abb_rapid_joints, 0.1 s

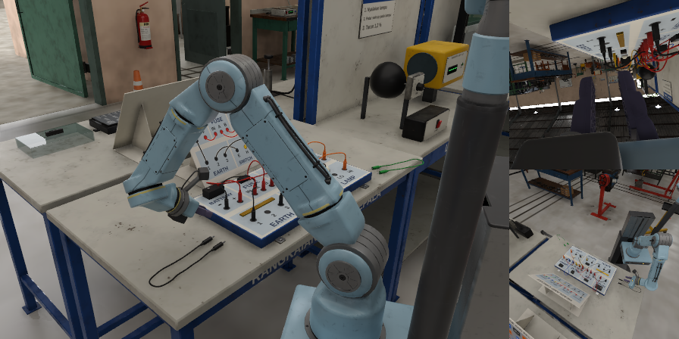R joints 13 35 9 114 -76 90 -53, 433 -171 88, -47 -64 -61, 82 -58 -2, 23. Torso joints 515. Base. Camera 55 708 666, 25 -87 -43, -96 -28 0
MoveAbsJ [12.7,34.8,9.1,113.6,-75.8,90.1,-53.2], vmax, fine, tool0;
g_MoveTo 22.6;
Set_torso [515.2];
Set_base [0.0,0.0,0.0];

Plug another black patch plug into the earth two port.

MoveAbsJ [9.5,39.6,9.6,116.8,-81.9,83.1,-45.6], vmax, fine, tool0;
